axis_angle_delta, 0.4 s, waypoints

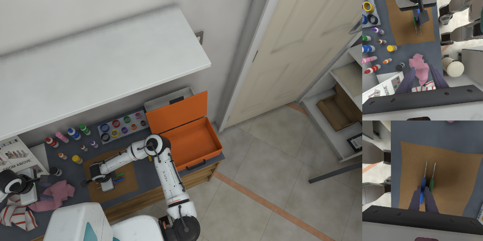R 391 20 17, 0 0 -100, 100 -2 0, 13. L 407 253 218, 0 0 -100, -100 0 0, 50. Base. Camera 63 -234 1281, 38 -15 -91, -38 -93 -1

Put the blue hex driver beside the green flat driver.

right position: 0.0 0.0 0.0; gripper: 2.8
base: 0.0 0.0 0.0
